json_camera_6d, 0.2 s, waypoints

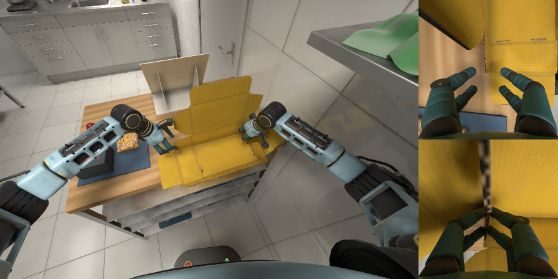R 169 -24 726, -14 24 96, -93 29 -21, 0, tips 18 -6 131, 19 6 131, -19 2 129, -19 -11 126. L -166 14 665, 35 36 87, 32 82 -47, 40, tips 18 28 131, 19 -28 131, -19 -28 131, -19 28 131. Base. Head -6 52. Camera 1511, 0 -61 -79
{"right": {"position": [0.169, -0.024, 0.726], "rotation": [0.332, 0.925, -0.185, -0.933, 0.293, -0.211], "gripper": 0.000, "thumb": [0.018, -0.006, 0.131], "index": [0.019, 0.006, 0.131], "middle": [-0.019, 0.002, 0.129], "ring": [-0.019, -0.011, 0.126]}, "left": {"position": [-0.166, 0.014, 0.665], "rotation": [0.882, -0.439, -0.171, 0.319, 0.823, -0.470], "gripper": 0.040, "thumb": [0.018, 0.028, 0.131], "index": [0.019, -0.028, 0.131], "middle": [-0.019, -0.028, 0.131], "ring": [-0.019, 0.028, 0.131]}, "base": [0.000, 0.000, 0.000], "head": [-0.106, 0.907]}

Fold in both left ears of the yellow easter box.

{"right": {"position": [0.169, -0.020, 0.730], "rotation": [0.332, 0.925, -0.185, -0.933, 0.292, -0.211], "gripper": 0.000, "thumb": [0.018, 0.015, 0.119], "index": [0.020, -0.030, 0.103], "middle": [-0.018, -0.017, 0.118], "ring": [-0.019, 0.009, 0.114]}, "left": {"position": [-0.142, 0.029, 0.684], "rotation": [0.883, -0.438, -0.168, 0.321, 0.825, -0.465], "gripper": 0.040, "thumb": [0.018, 0.028, 0.131], "index": [0.019, -0.028, 0.131], "middle": [-0.019, -0.028, 0.131], "ring": [-0.019, 0.028, 0.131]}, "base": [0.000, 0.000, 0.000], "head": [-0.107, 0.906]}
